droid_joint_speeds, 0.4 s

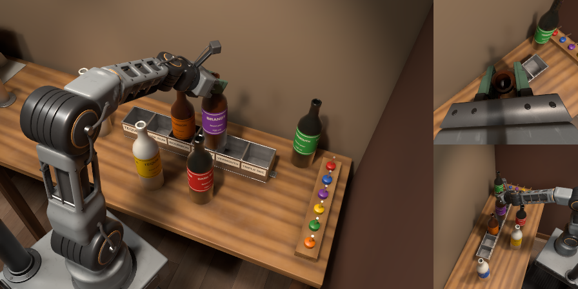R joints -14 3 115 -66 26 -99, 566 48 1149, 79 -21 -58, -26 -97 0, 29. Torso joints 510. Camera -84 -461 1844, 52 40 -76, 62 -78 1

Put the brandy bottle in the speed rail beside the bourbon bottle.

[-0.12, 0.10, -0.09, -0.03, -0.02, 0.01, 0.81, 0.000]
